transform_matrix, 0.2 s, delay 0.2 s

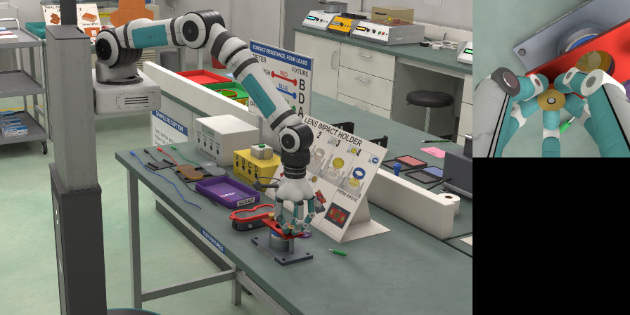R 394 -578 92, 0 0 -100, 97 23 0, 22, tips 0 -18 147, 17 -5 147, 12 16 146, -11 15 146, -18 -6 147. Base. Camera -373 -2093 861, 35 88 -32, 93 -36 2
matrix: -0.234 0.972 -0.002 0.394 0.972 0.234 0.000 -0.578 0.000 -0.002 -1.000 0.092; gripper: 0.022; thumb: 0.000 -0.018 0.147; index: 0.017 -0.005 0.147; middle: 0.012 0.016 0.146; ring: -0.011 0.015 0.146; little: -0.018 -0.006 0.147
base: 0.000 0.000 0.000

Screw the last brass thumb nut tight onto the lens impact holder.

matrix: 0.564 0.826 -0.001 0.394 0.826 -0.564 -0.001 -0.579 -0.001 -0.001 -1.000 0.091; gripper: 0.007; thumb: 0.000 -0.009 0.142; index: 0.004 -0.001 0.140; middle: 0.004 0.006 0.140; ring: -0.004 0.006 0.140; little: -0.005 -0.002 0.140
